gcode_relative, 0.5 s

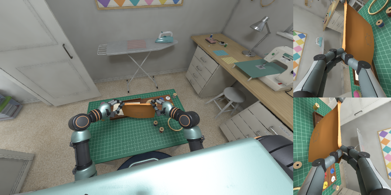R 443 -126 1081, 76 46 -45, 55 -10 83, 0, tips 0 -7 146, 12 3 147, -12 3 148. L 478 69 1080, 56 -69 -46, -55 10 -83, 0, tips 0 4 146, 12 -3 146, -12 -6 148. Base. Head -12 53. Camera 124 -15 1587, 59 -12 -80, -21 -98 0

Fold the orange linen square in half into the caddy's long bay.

T1 G91 G1 X0.5 Y-0.5 Z0.0 A-0.2 B0.4 C0.0 S0.5
T2 G91 G1 X0.2 Y-0.3 Z-0.1
M100 (base) 27.5 18.6 7.6
